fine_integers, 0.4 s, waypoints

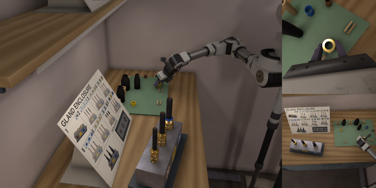R 790 -183 32, 47 -33 -82, -59 -81 -1, 41. Base. Camera 563 1127 708, 22 -84 -49, -97 -24 -1
78994,-18339,3158,26979,-8777,8558,4125,0,0,0

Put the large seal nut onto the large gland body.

76945,-12900,9393,27201,-8341,8550,3133,6,0,1
